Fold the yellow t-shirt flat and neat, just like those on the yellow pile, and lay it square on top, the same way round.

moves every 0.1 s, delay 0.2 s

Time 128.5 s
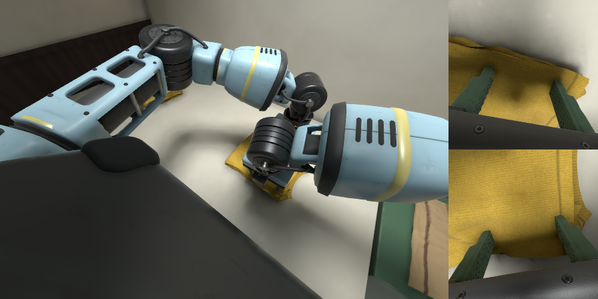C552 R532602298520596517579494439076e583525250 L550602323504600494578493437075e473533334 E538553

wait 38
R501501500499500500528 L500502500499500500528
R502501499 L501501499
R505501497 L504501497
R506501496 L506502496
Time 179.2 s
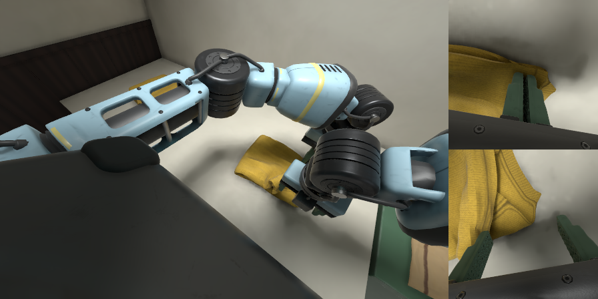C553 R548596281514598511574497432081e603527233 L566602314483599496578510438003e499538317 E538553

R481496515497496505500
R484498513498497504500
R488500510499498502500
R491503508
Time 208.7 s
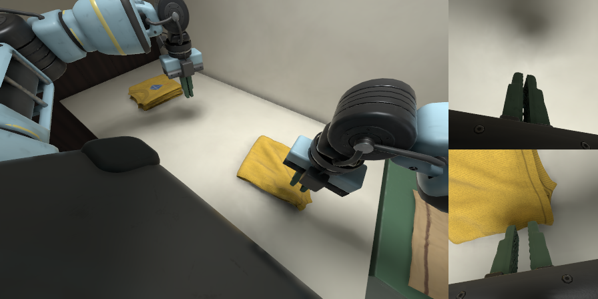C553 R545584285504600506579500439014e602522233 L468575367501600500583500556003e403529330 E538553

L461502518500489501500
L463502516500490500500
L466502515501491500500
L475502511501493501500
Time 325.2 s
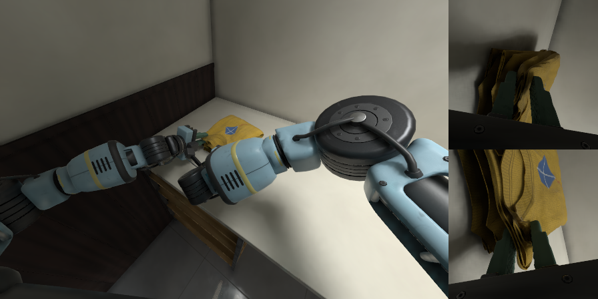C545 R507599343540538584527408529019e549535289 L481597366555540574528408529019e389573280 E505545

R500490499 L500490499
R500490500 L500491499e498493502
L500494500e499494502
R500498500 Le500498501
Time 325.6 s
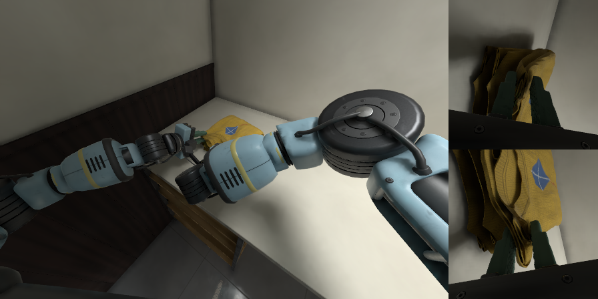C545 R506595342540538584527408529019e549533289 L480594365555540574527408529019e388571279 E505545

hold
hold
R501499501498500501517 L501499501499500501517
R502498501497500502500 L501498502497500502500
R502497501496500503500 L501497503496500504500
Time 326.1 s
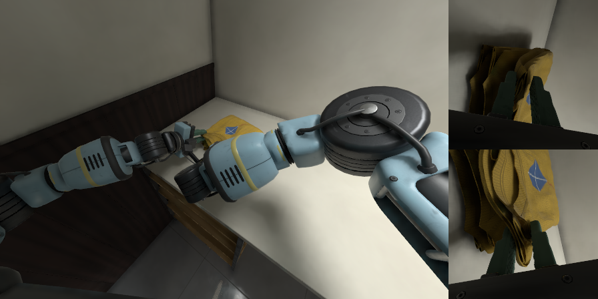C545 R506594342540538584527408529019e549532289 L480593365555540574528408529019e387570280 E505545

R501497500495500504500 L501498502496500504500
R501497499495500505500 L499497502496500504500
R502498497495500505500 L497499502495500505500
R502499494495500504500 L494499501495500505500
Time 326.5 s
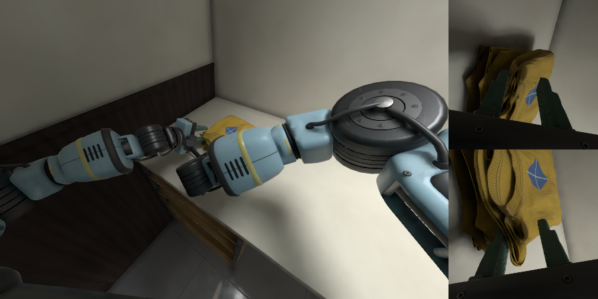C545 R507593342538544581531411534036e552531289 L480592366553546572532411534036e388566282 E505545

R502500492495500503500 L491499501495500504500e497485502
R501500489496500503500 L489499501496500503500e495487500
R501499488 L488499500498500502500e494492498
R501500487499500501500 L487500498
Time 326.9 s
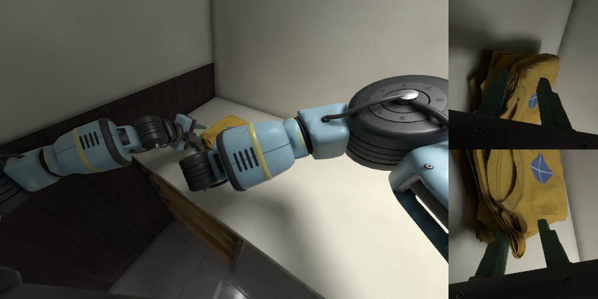C545 R507593340535553577536416541036e557529290 L478591367549554568537416540036e388560284 E505545

R500500486 L485499498
R499499486 L486500498
R499499488 L488500498
R499500492 L493500498
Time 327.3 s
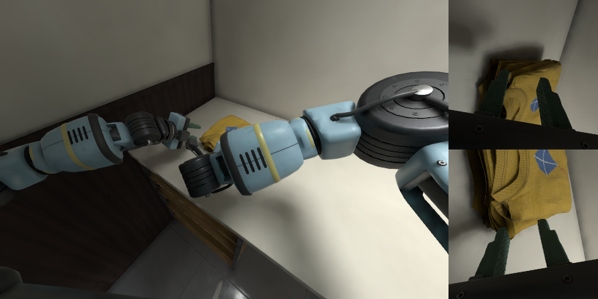C545 R508592334534555576538418543036e558528290 L472591366548556567539418542036e385558282 E505545

hold
hold
hold
hold
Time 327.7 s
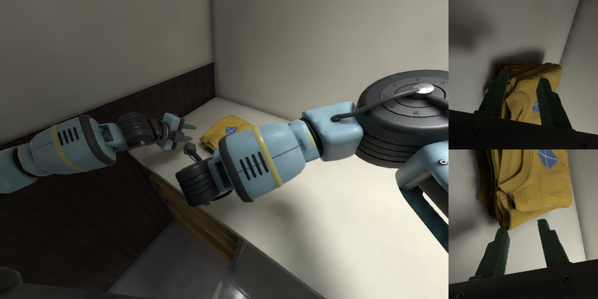C545 R507592331534555576538418542036e558528289 L469591365548557567539418542036e382558280 E505545

hold
R499501500
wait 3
R500498500 L500497500500502501540
R500496500 L500494500501503503540
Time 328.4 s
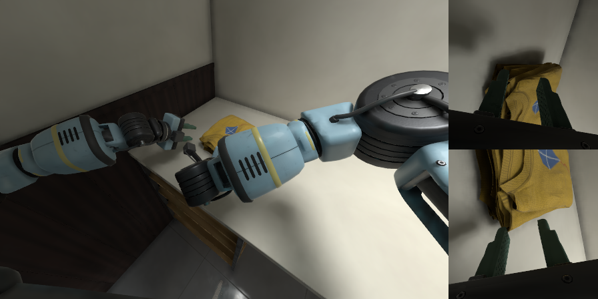C545 R507592331534555576538418543036e558528289 L469591365548557567539418542036e383558280 E505545

R500495499 L500492500501503503540
R500495498 L501492500501503503540
R501495498 L501491500502504503500
R502494498 L501491500502504504500
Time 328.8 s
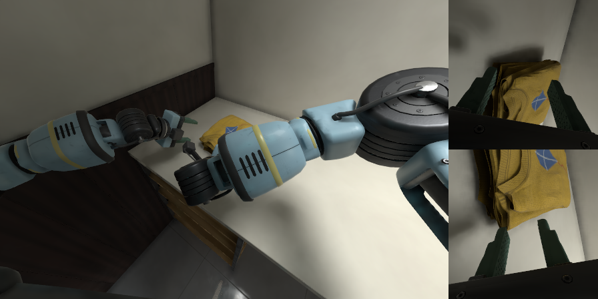C545 R507591330534555576538418543036e558527289 L469588365549557566543419539071e382556280 E505545

R502493497 L501490500502504504500e500488502
R502493497 L503489500502505504500e500488502
R503494496 L502489501503505505500
R504494495 L503490500503505505500
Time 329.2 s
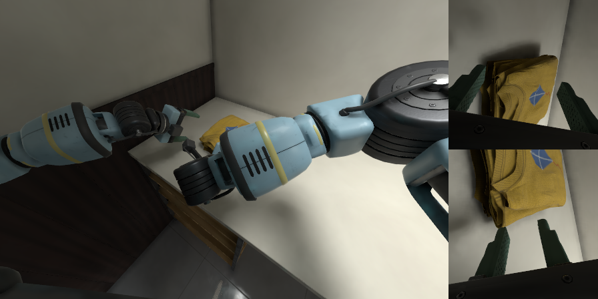C545 R508588329534555576538418543036e559525289 L470584365550558564550420533090e383552281 E505545

R505493495 L504489500503505504500
R506492495 L504489500502506505500
R507492494 L504489501502506505500
R507492493e507491498 L504490501503506505500
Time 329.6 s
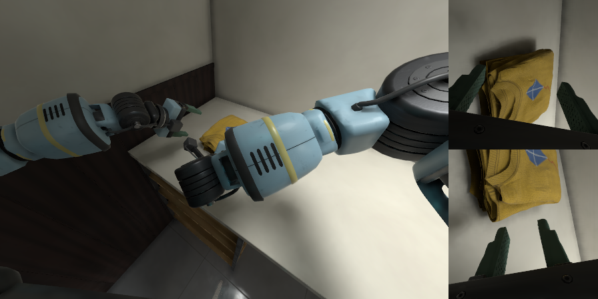C545 R510585327534555576538418543036e561523289 L471579365551559563558423526090e383549282 E505545

R507493493e503486496 L505490500503506505500
R508493492e505486496 L506491500503506505500
R509492492e508490497 L506493500503506506500
R510491492e508492497 L506493501503506506500
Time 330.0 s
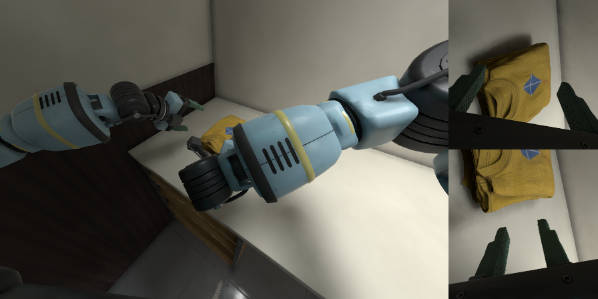C545 R513581324534555576538418542036e563518287 L473574366552561560566427517090e385545284 E505545

R510493491e509492497 L507495501503506506500
R510493491499501500500 L507495501504507506500
R512493490497502502500 L508496501504509507500
R513494489496502504500 L508498501505510509500
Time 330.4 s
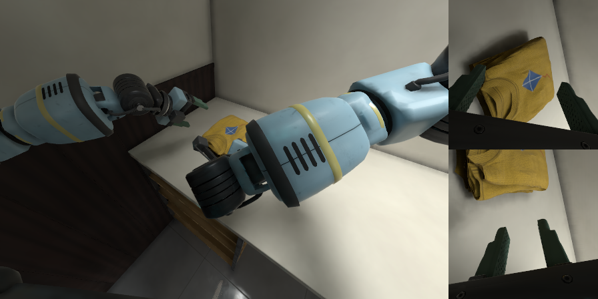C545 R517578320534555576538418543036e567515286 L476572366551563558574433506090e387543286 E505545

R516494490495503505500 L511497502506511510500
R519494489494503504500 L512497503506512511500
R522494489495503504500 L514498502505511511500
R524495489495503504500 L515498503505511510500
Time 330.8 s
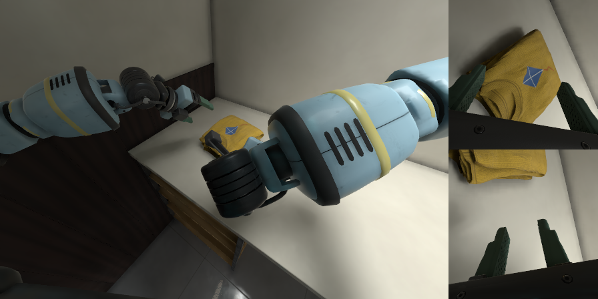C545 R524575316533562571545423546036e575512284 L480570367551566555582445489090e391541288 E505545

R525495488495503505500 L517498503506511509500
R527495488495502504500 L517499504506511509500
R528495489495502504500 L518499504505510510500
R529495489495503504500 L519499504505510509500
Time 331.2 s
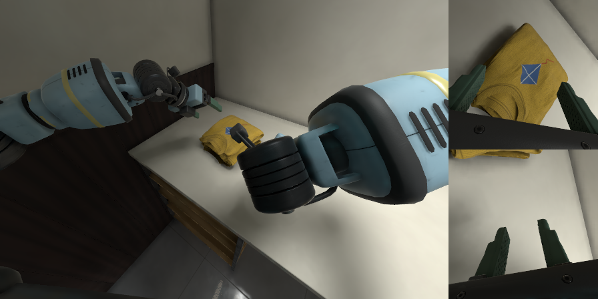C545 R534573310531570565551430550036e588511280 L487570368550569552586460470090e398539292 E505545

R530495488495503504500 L519499504505510509500e519491507
R530495488495502504500 L518499504505509509500
R530496489496502503500 L519499504505509508500
R529496490496502503500 L519500504504509507500
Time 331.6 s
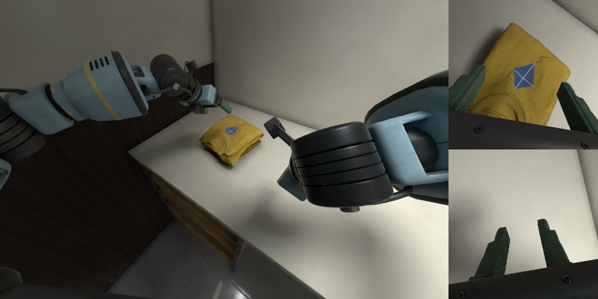C545 R547571305529576558557438553036e604511273 L495569370548572550585475454090e407536296 E505545

R528496490496502503500e532511475 L517500505504508507500
R527497490496502503500 L517499504504508507500
R525497490497502503500 L516500503503507507500
R524497491497502502500 L515500504503507506500
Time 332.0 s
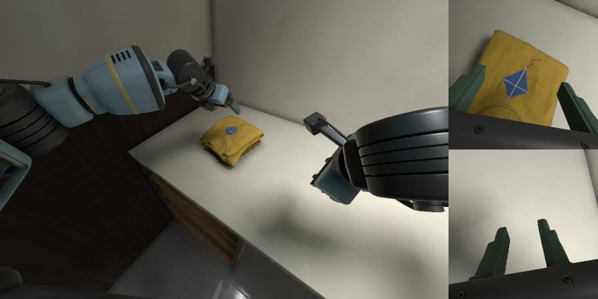C545 R560569300527581552562444555036e619514261 L503569372546575548581488442090e416534299 E505545

R522497492497502502500 L514500504503506505500
R518497494498502502500 L512500503503505505500
R511499496
L502500500
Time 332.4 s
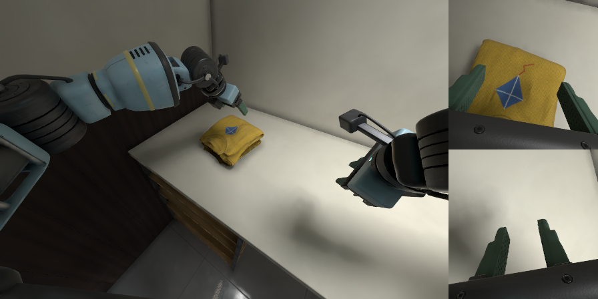C545 R570567296525584548566449556036e630518250 L510569373544577547575498434090e424533301 E505545

hold
hold
L503505504501501499492
L507511508
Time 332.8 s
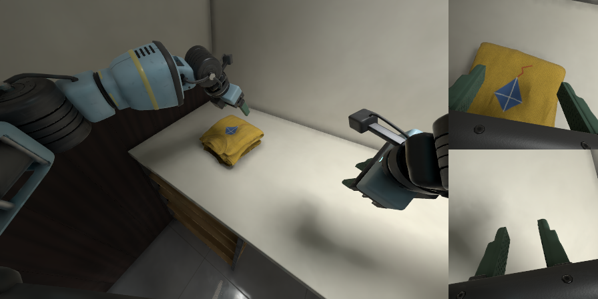C545 R572567296525584548566450555036e632519247 L511569373543577547574500433090e427533301 E505545

L510516510502501498492
L512518511503502498492
L512519512503502498500
L513519513502502497492
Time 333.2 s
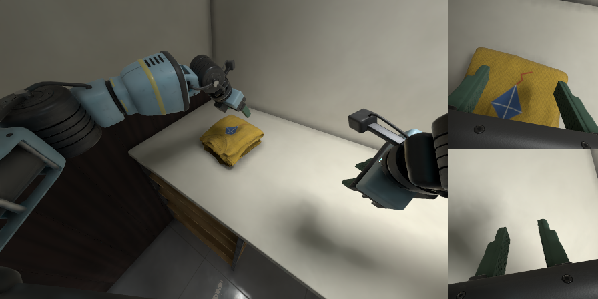C545 R572567296525584548566449555036e632519247 L514574377545575548573500431075e429536301 E505545

L512519513502502497500
L512519512503502498494
L510516510503502498500
L508512508502501498500
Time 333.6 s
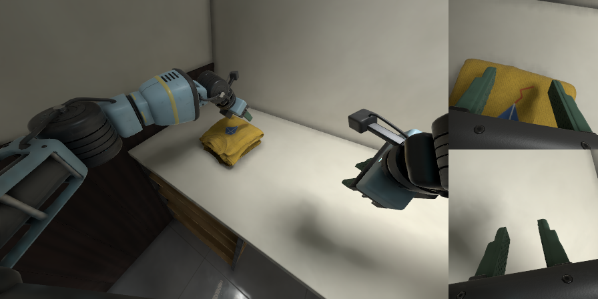C545 R572567296525584548566449555036e632519247 L520583383550572549570500429060e436543302 E505545

L504506505
L502503501
hold
L500500500
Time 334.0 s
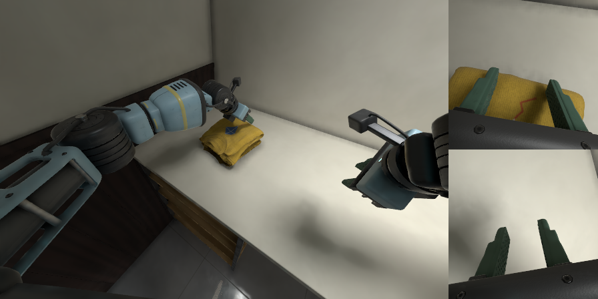C545 R572567296525584548566449555036e632519247 L523587386552569550569500428060e442547302 E505545

hold
L500502500
L500505500
L500506500
L500505500
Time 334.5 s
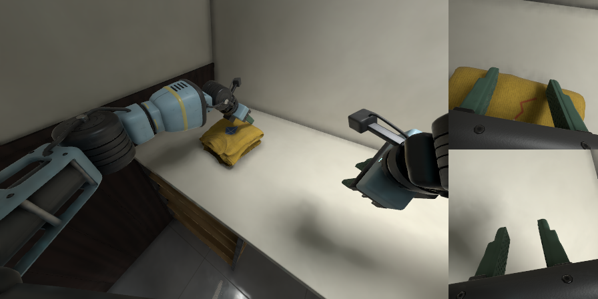C545 R572567296525584548566449555036e632519247 L523588385552569550569500428060e442547302 E505545

L500505500
L500506500
L500506500
L500506500
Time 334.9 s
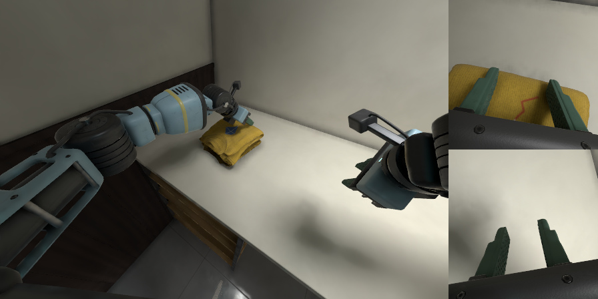C545 R572567296525584548566449555036e632519247 L523590386552569550569500428060e442549301 E505545

L500506500
L500506500
L500505500
L500505500
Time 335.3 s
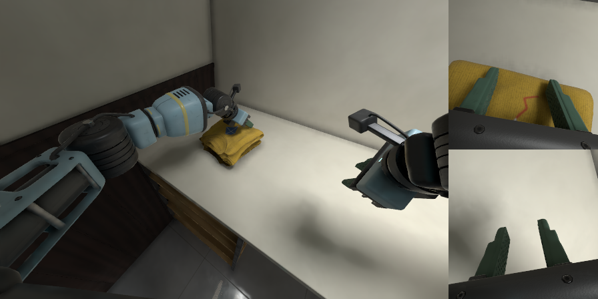C545 R572567296525584548566449555036e632519247 L523593386552569550569500428060e442550301 E505545

L500506500
L500506500
L500506500
L500506500
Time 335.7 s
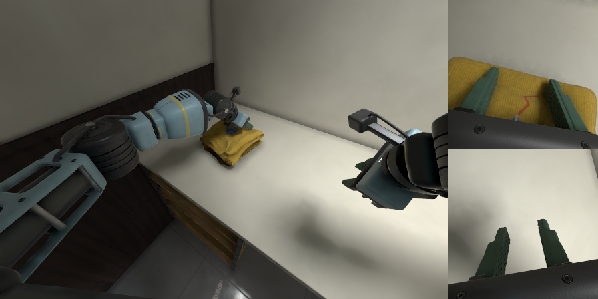C545 R572567296525584548566449555036e632519247 L523595386552569550569500428060e443551301 E505545

L500507500
L500507500
L500507500
L500506500
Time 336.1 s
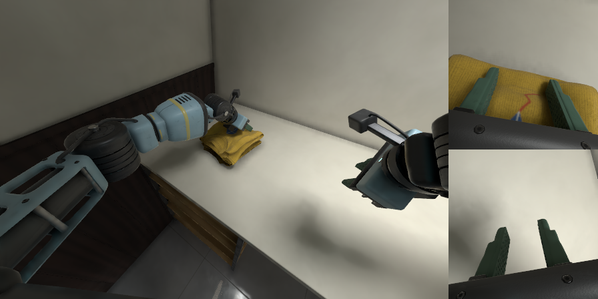C544 R572567296525584548566449555036e632519247 L523598386552569550569500428060e443553301 E505545

L500507500
L500508500
L500500500500500500500
hold
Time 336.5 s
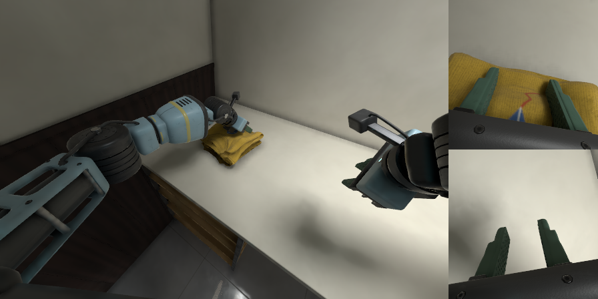C544 R572567296525584548566449555036e632519247 L523600386552569550569500428059e443554301 E505545

hold
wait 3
L500502500
L501503500
L501502501
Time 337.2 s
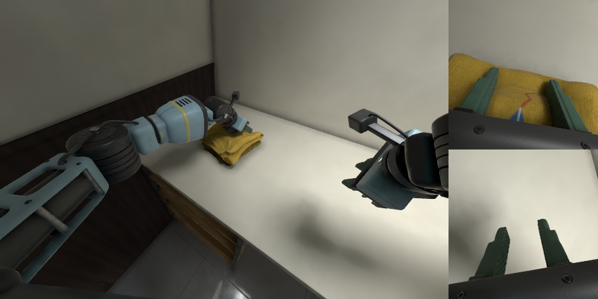C544 R572567296525584548566449555036e632519247 L523599386552569550569500428060e443554301 E505545

L502502502
L503502504
L505502505
L505501507499499500500
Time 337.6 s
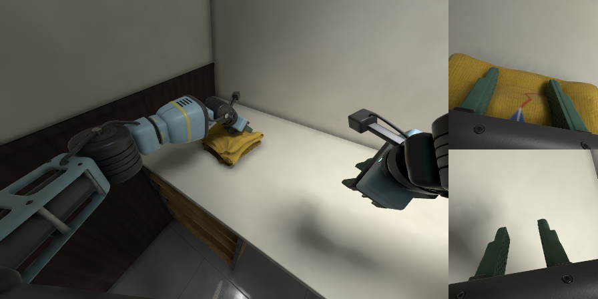C544 R572567296525584548566449555036e632519247 L523599386552569551569500428060e444554301 E505545

L506501507
L506501507
L505501507500499500500
L504501506
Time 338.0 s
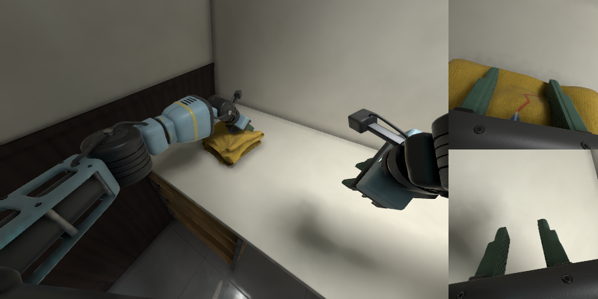C544 R572567296525584548566449555036e632519247 L525599389552569550570500428060e450554300 E505545

L504501505
L503500504
L502500502
hold
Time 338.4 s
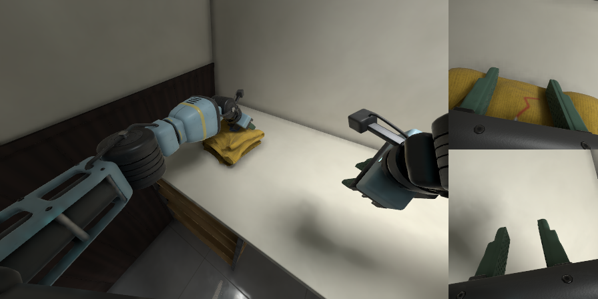C545 R572567296525584548566449555036e632519247 L527600391551569551570500429060e458554298 E505545

hold
hold
hold
L500495501500500500503
L500491501
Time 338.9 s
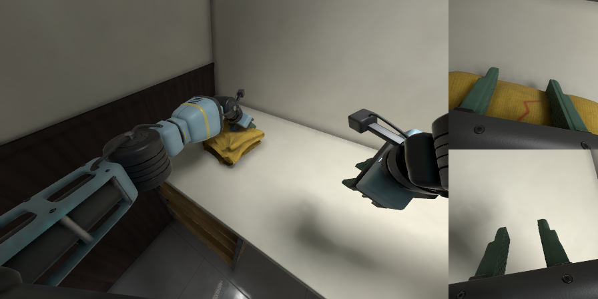C545 R572567296525584548566449555036e632519247 L528600391551569551570500429060e461554297 E505545

L500488500500500500497
L499486499
L499484499500499501500
L498485498499499502500
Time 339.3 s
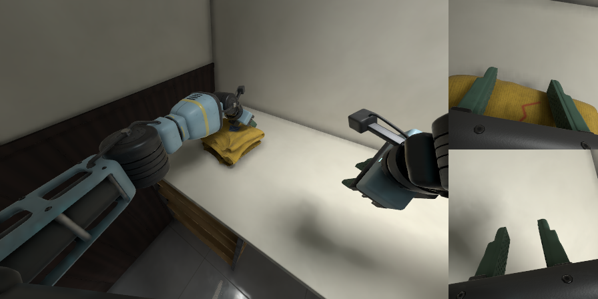C545 R572567296525584548566449555036e632519247 L528596392551569551570500429063e460553298 E505545

L495485494498498503500
L491485490497498503500
L489491487496498504500
L488497486495498504500
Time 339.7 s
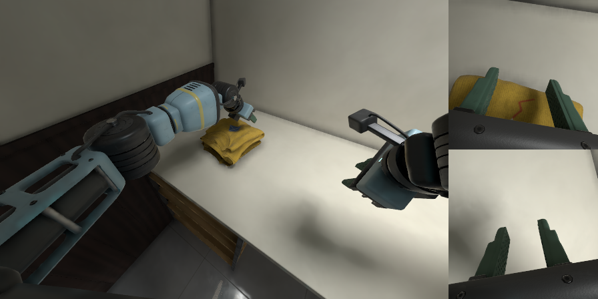C545 R572567296525584548566450555036e632519247 L526589390548572551572501431060e455548300 E505545

L487501484495499504500
L486502484495499505503
L487504485495499504500
L489504486496500503500
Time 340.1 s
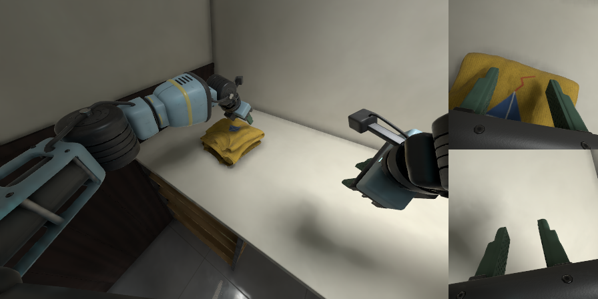C545 R572567296525584548566450555036e632519247 L520587383542578547574501433060e446544301 E505545

L493502492498500502500
L498500498499500501500
hold
hold
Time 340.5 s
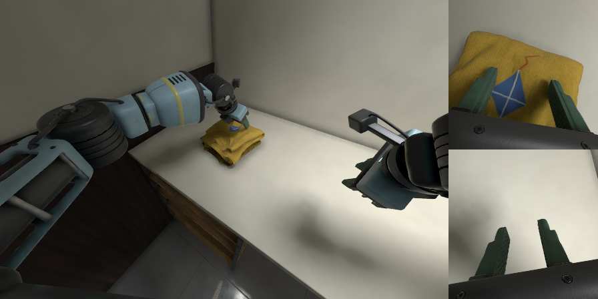C545 R572567296525584548566449555036e632519247 L517588379538582544575501433063e440543302 E505545

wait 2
L500502500500500500523
L500504500
L500505500
L500505500
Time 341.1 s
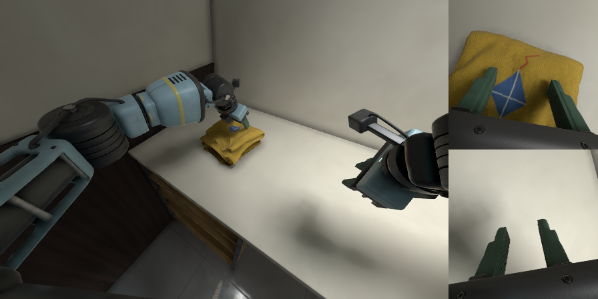C545 R572567296525584548566449555036e632519247 L517589379538582543574501433069e440543302 E505545

L500506500
L500506500
L500506500
L500506500
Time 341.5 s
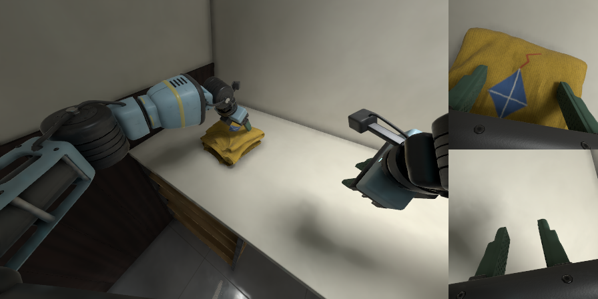C545 R572567296525584548566449555036e632519247 L517591379538582543574501433086e440544302 E505545

L500506500
L500506500
L500506500
L500505500
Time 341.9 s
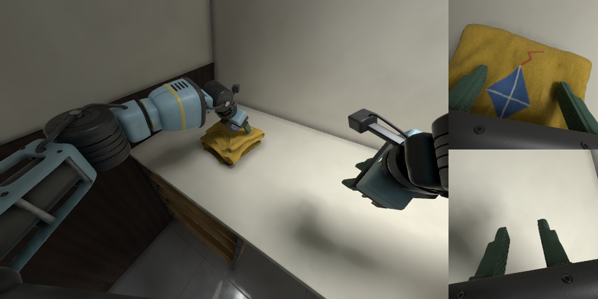C545 R572567296525584548566449555036e632519247 L516594379538582543574500433086e440545302 E505545

L501505500
L501506500
L500507500
L500507500
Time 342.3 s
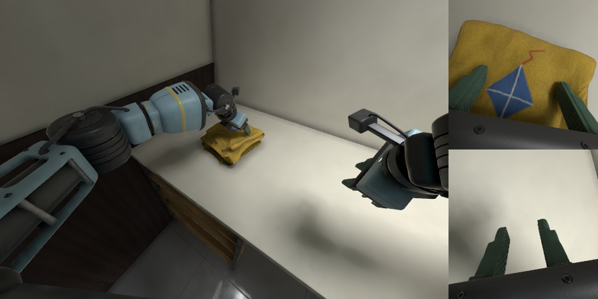C545 R572567296525584548566449555036e632519247 L517596379538582543574501433086e440547302 E505545

L500507500
L500507499
L500507499
L500507500
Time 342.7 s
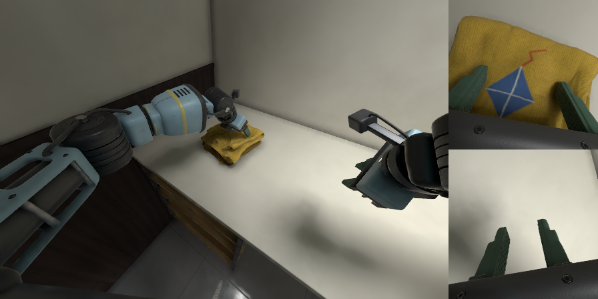C544 R572567296525584548566449555036e632519247 L517598379538582543574501433086e441548302 E505545

L501507500
L501507500
L500508500
L500508500
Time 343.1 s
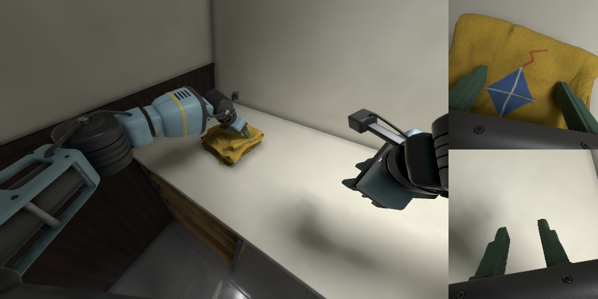C544 R572567296525584548566449555036e632519247 L517600379538582544574501433086e441549302 E505545

L500501501500500500500
L500500500
hold
hold
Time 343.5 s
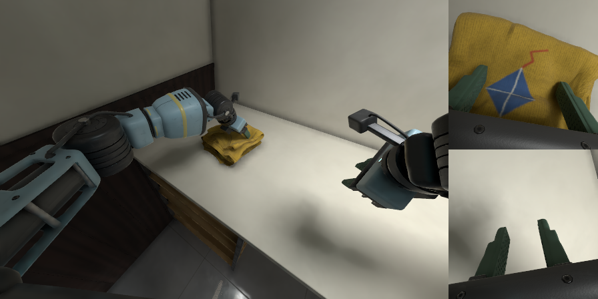C544 R572567296525584548566449555036e632519247 L517600379538581544574501433086e440549302 E505545

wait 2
L500503500499500500500
L500504500
hold
L500505500
hold
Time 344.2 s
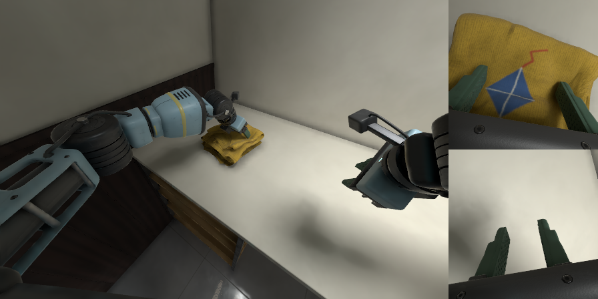C544 R572567296525584548566449555036e632519247 L517600379538581544574501433086e440549302 E505545

L501505500
L502505501
L502505502
L503505503
